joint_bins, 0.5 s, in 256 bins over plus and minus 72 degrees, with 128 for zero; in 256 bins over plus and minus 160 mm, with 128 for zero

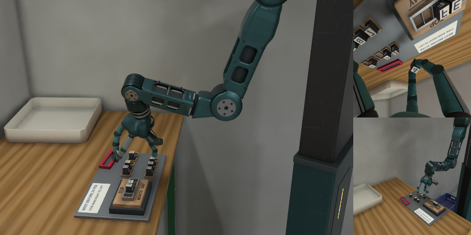R joints -30 11 95 -20 -112 -29, 462 179 118, 43 23 -87, 44 79 42, 83, tips 0 -115 131, 15 8 156, -15 9 157. Torso joints 824. Base. Camera -364 1090 780, 51 -76 -41, -83 -56 -1

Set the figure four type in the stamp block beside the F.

106 133 117 97 129 59 117 128 128 128 128 128 128 128 128 128 128 128 128 128
